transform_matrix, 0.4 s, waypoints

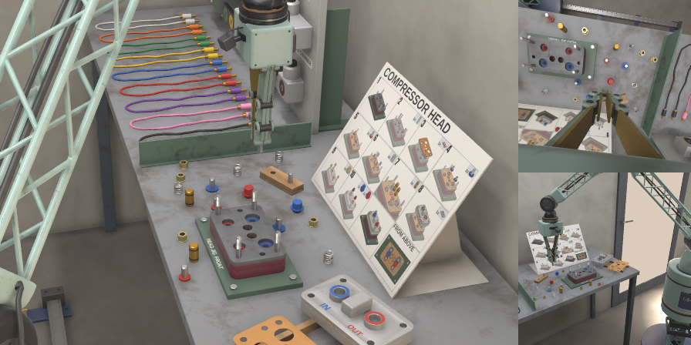R 185 -863 165, 0 -2 -100, 76 -65 2, 8. Base. Camera -591 392 930, 45 -74 -50, -84 -54 3
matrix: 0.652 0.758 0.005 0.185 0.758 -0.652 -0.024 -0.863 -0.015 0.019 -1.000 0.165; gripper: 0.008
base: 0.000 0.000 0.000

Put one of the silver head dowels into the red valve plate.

matrix: 0.652 0.758 -0.001 0.163 0.758 -0.652 0.001 -0.777 0.000 -0.001 -1.000 0.179; gripper: 0.000
